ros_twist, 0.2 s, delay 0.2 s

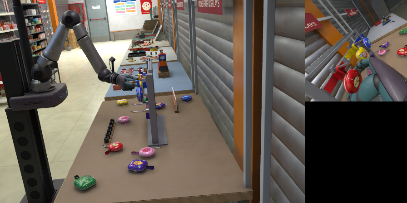R 623 -123 234, 98 0 -22, 0 -100 1, 63, tips 15 8 124, 24 85 125, 6 85 125, -10 43 56, -22 42 51. Base. Camera 702 -1714 617, -1 95 -30, 100 -1 -9

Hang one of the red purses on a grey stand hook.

twist: {linear: {x: 0.000, y: 0.000, z: 0.000}, angular: {x: 0.00, y: 0.00, z: 0.00}}
gripper: {position: 0.068}
thumb: {thumb_x: 0.001, thumb_y: -0.038, thumb_z: 0.000}
index: {index_x: 0.000, index_y: 0.026, index_z: 0.000}
middle: {middle_x: 0.000, middle_y: 0.026, middle_z: 0.001}
ring: {ring_x: 0.000, ring_y: 0.000, ring_z: 0.000}
little: {little_x: 0.000, little_y: 0.000, little_z: 0.000}
cmd_vel: {linear: {x: 0.000, y: 0.000}, angular: {z: 0.00}}
